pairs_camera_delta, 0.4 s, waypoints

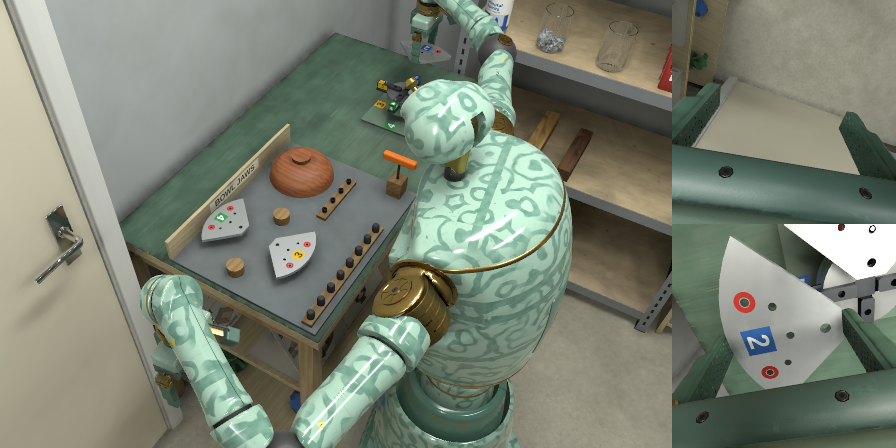R 249 -493 1836, -1 68 73, -51 63 -59, 98. L -251 257 1129, -1 68 73, -38 67 -63, 110. Base. Camera 1178, 2 -68 -74

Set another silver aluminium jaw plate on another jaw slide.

R: position x=-15 y=+40 z=+8 grip=-10 | L: position x=+0 y=+0 z=+0 | base forward=+0 left=+0 turn_left=+0.0
